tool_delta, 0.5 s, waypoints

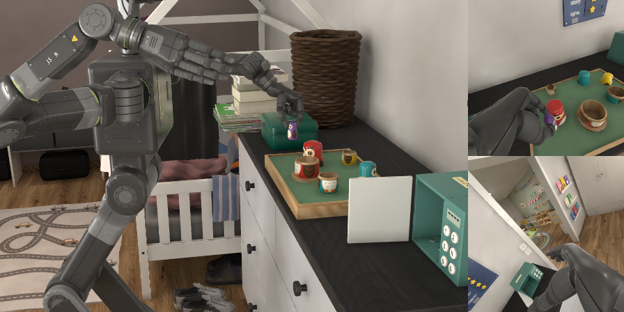R -43 184 1179, 83 37 42, 42 8 -90, 96, tips 15 -12 123, 21 106 124, 4 106 125, -13 107 122, -28 104 102. L 169 509 1863, 7 91 -41, -98 0 -17, 9, tips 15 -28 124, 15 -62 125, 7 -43 67, -10 -40 60, -21 -40 54. Camera 675, -1 31 95, 100 3 0

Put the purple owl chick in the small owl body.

R500501502500500500500 L537372513475501557491t502486496i503513496m500499496r500499497l500499498
